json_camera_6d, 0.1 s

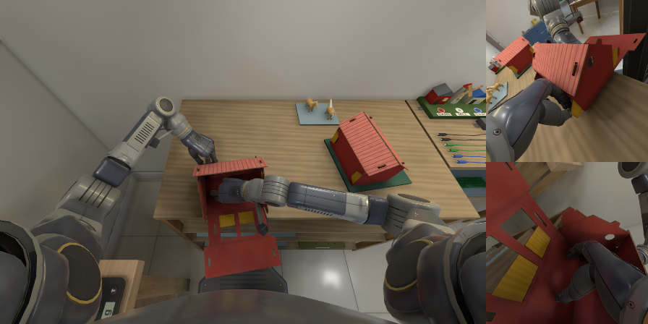R -44 118 686, -6 14 99, -100 1 -6, 81, tips 9 -1 124, 20 94 125, 6 95 125, -10 41 64, -21 39 59. L -139 14 703, 2 66 75, -95 -23 23, 0, tips 15 -42 124, 21 -50 123, 7 -60 125, -10 -40 66, -22 -39 59. Base. Head 0 58. Camera 1510, 0 -53 -85
{"right": {"position": [-0.044, 0.118, 0.686], "rotation": [0.013, 0.991, -0.137, -0.998, 0.005, -0.058], "gripper": 0.081, "thumb": [0.009, -0.001, 0.124], "index": [0.020, 0.094, 0.125], "middle": [0.006, 0.095, 0.125], "ring": [-0.010, 0.041, 0.064], "little": [-0.021, 0.039, 0.059]}, "left": {"position": [-0.139, 0.014, 0.703], "rotation": [-0.322, 0.717, -0.618, -0.946, -0.229, 0.228], "gripper": 0.000, "thumb": [0.015, -0.042, 0.124], "index": [0.021, -0.050, 0.123], "middle": [0.007, -0.060, 0.125], "ring": [-0.010, -0.040, 0.066], "little": [-0.022, -0.039, 0.059]}, "base": [0.000, 0.000, 0.000], "head": [0.001, 1.012]}

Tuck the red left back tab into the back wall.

{"right": {"position": [-0.038, 0.124, 0.705], "rotation": [0.019, 0.989, -0.144, -1.000, 0.018, -0.008], "gripper": 0.081, "thumb": [0.015, -0.001, 0.125], "index": [0.023, 0.095, 0.126], "middle": [0.006, 0.095, 0.125], "ring": [-0.010, 0.041, 0.064], "little": [-0.021, 0.039, 0.058]}, "left": {"position": [-0.134, 0.012, 0.706], "rotation": [-0.272, 0.734, -0.622, -0.962, -0.193, 0.193], "gripper": 0.000, "thumb": [0.021, -0.059, 0.114], "index": [0.021, -0.046, 0.120], "middle": [0.007, -0.060, 0.125], "ring": [-0.010, -0.040, 0.066], "little": [-0.021, -0.039, 0.059]}, "base": [0.000, 0.000, 0.000], "head": [0.002, 1.011]}
